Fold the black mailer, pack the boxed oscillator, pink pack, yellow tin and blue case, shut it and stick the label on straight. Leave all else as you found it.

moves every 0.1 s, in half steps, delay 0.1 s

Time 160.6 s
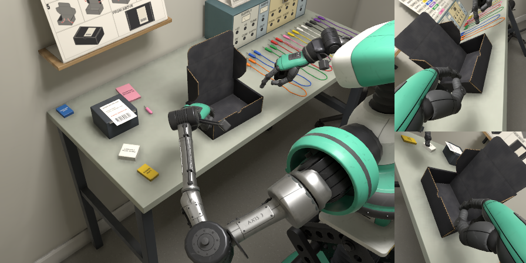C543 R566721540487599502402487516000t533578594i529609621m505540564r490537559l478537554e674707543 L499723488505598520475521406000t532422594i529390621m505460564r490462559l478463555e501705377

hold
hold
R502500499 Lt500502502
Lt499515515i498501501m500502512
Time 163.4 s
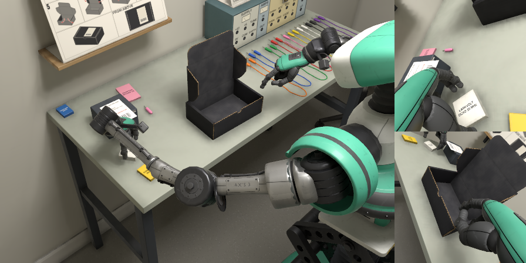C543 R566722540488599502402488516000t533578594i529609621m505540564r490537559l478537554e674707543 L441745495501600500481500402073t515497624i524409625m507409625r490460567l479461560e496704418

hold
L500500500
L502506496500498500500
L504512492
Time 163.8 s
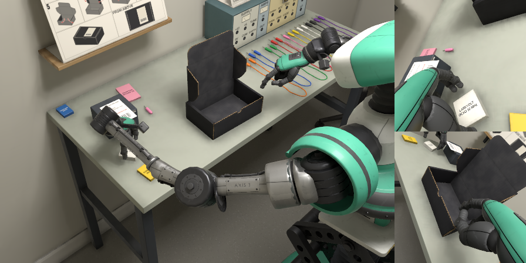C543 R566722540488599502402488516000t533578594i529609621m505540564r490537559l478537554e674707543 L441745495501600500481500402073t515497624i524409625m507409625r490460567l479461560e496704418

L503516493500498500500
L500518497
L500518500
L501516502
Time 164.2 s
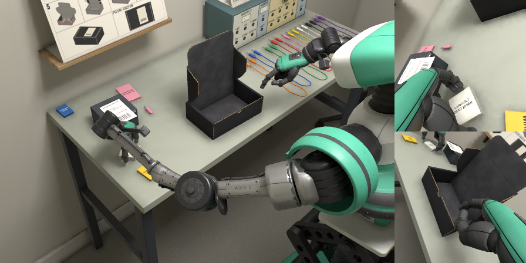C543 R566721540488599502402488516000t533578594i529609621m505540564r490537559l478537554e674707543 L441748494501600500482500402073t515497624i524409625m507409625r490460567l479461560e496706416

L500510500
L502504499
hold
hold
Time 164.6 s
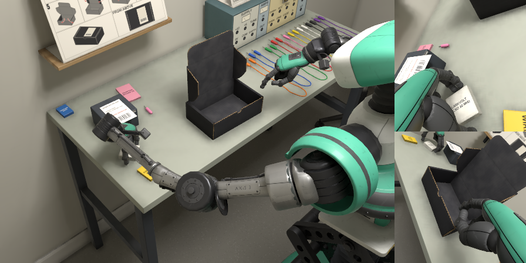C543 R566722540488599502402488516000t533578594i529609621m505540564r490537559l478537554e674707543 L442750494501600500482500402073t515497624i524409625m507409625r490460567l479461560e496707416

hold
Lt500495500i500505500m500505500
hold
Li500505500m500505500
Lt500496500i500505500m500505500
Lt500496500i500505500m500505500
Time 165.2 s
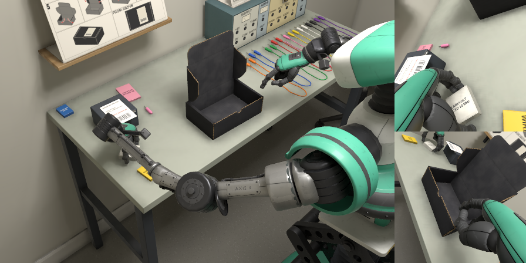C543 R566722540488599502402488516000t533578594i529609621m505540564r490537559l478537554e674707543 L442750494501600500482500402064t515493624i524414625m506414625r490460567l479461560e496707416

Lt500496500i500505500m500505500
Lt500496500i500505500m500505500
Lt500496500i500505500m500505500
Lt500501500i500505500m500502500
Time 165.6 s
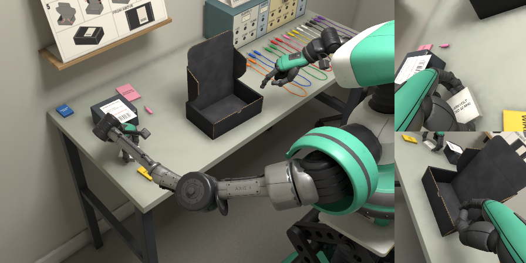C543 R566722540488599502402488516000t533578594i529609621m505540564r490537559l478537554e674707543 L442750494501600500482500402054t515489624i524420625m506420625r490460567l479461560e496707416

Lt500496500i500501500r500500499
Lt501490499i500502499m500503499r500500497l500499498
Lt501485499i500503500m500505499l501500497
Lt501487499i499505500r500500497l501500497
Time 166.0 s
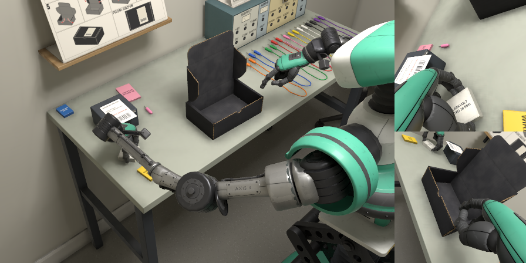C543 R566722540488599502402488516000t533578594i529609621m505540564r490537559l478537554e674707543 L442750494501600500482500402053t515488624i524420625m506420625r490460565l479461559e496707416

Lt500487499i499507500m500507499r500500497l501499497
Li499508499r500500497l501500498
Lr500500497l500500498
Lr500500497l500500498
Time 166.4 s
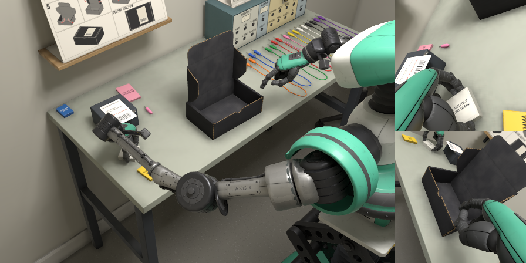C543 R566722540488599502402488516000t533578594i529609621m505540564r490537559l478537554e674707543 L442750494501600500482500402052t515487624i523421626m507421625r490460561l479460555e496707416

R504500505500502500500 L503494500
R522500531499508496500 L521466502500496500500i500506499r500499497l500499498
R543500560499516491500 L546436506500490500500e494498450
R555500576497520490500 L576430509500484500500
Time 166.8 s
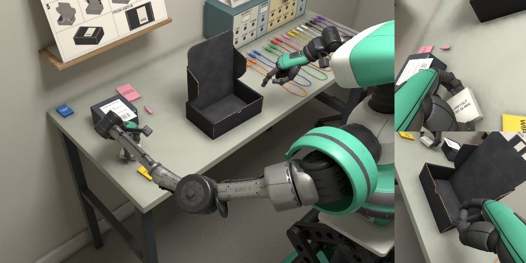C543 R569722544490599502402490519000t533578594i529609621m505540564r490537559l478537554e676706543 L444746494500600500484500401052t515487625i524421625m507421625r491459558l479460553e496707414

R558498577497522490500 L599446510500478500500t501487498r499499499l500499499
R558500579496522488500 L608460513502476499500
R554500574496520488500 L611464513502476499500
R534500547499512491500 L610466519500476497500r500499499l500499499
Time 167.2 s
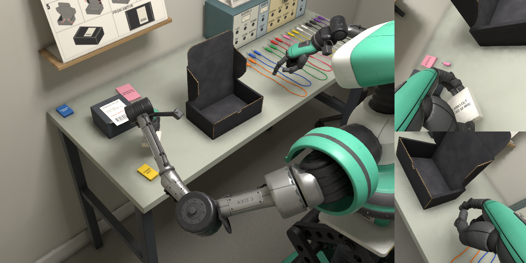C543 R580722559498600500406498534000t533578594i529609621m505540564r490537559l478537554e685697541 L463735496499600500499500400052t515487624i524421625m507421625r490459557l478459552e496708401

R513498518 L611468523500476497500
R501500502 L608472530500476497500
L606476537500476500500
L604480548500474500500
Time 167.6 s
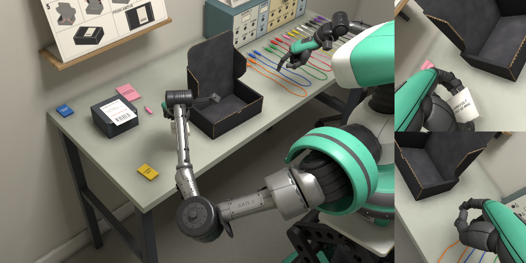C543 R583721563500600500407500537000t533578594i529609621m505540564r490537559l478537554e686694540 L485729502500600500517500401052t515487624i524421625m507421625r490458556l478458551e497709398

L602484555502474499500
L596490561500474497500e507512581
L594494565499474498500e513508592
L592498569500476500500
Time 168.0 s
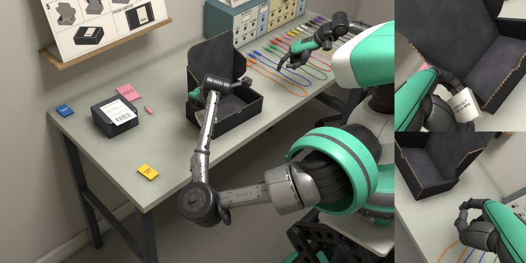C543 R583722563500600500407500537000t533578594i529609621m505540564r490537559l478537554e686694540 L505726513500600500535500406052t515487624i524421625m507421625r490458556l478458551e498712411

L592498572500476500500
L590500570500474500500t502487499r500499500
L590498570501474502500
L590498570501474502500
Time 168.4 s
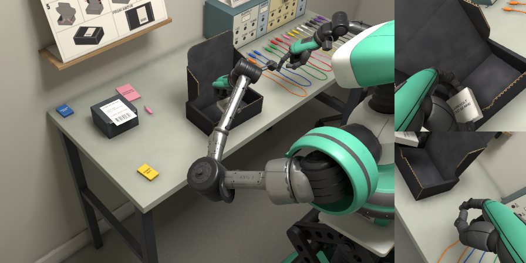C543 R583722563500600500407500537000t533578594i529609621m505540564r490537559l478537554e686694540 L523726527501600500551499414052t515487624i524421625m507421625r490457556l478458551e503713432

L585498567501478502500e550478592
L555498542500486500500e529476558
L521498515e508486521
hold
